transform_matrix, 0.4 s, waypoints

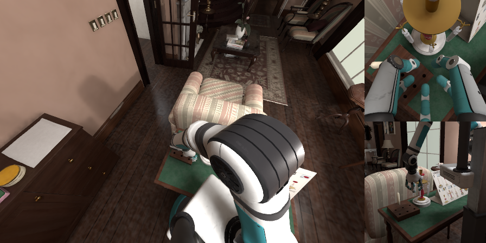R 250 367 953, 39 -19 -90, -91 -19 -36, 48, tips 0 -32 147, 31 -10 147, 19 26 146, -19 26 147, -30 -10 147. Base. Camera -9 237 1705, 41 38 -83, 69 -73 0
matrix: 0.103 -0.915 0.390 0.250 -0.963 -0.191 -0.192 0.367 0.250 -0.356 -0.900 0.953; gripper: 0.048; thumb: 0.000 -0.032 0.147; index: 0.031 -0.010 0.147; middle: 0.019 0.026 0.146; ring: -0.019 0.026 0.147; little: -0.030 -0.010 0.147
base: 0.000 0.000 0.000

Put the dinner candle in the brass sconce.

matrix: 0.138 -0.977 0.161 0.278 -0.985 -0.153 -0.083 0.444 0.106 -0.147 -0.983 0.942; thumb: 0.000 -0.031 0.147; index: 0.030 -0.010 0.147
